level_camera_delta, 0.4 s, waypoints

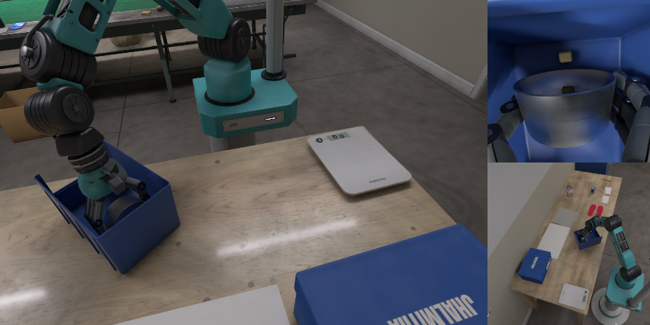R -253 448 360, 22 96 -18, -63 0 -78, 78, tips 0 -49 122, 19 46 123, 0 43 123, -19 41 123. Camera 1360, -3 66 75, 100 5 0

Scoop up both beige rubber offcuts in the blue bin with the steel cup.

R503501496500500500486t500536496i500482500m500481499r500481499
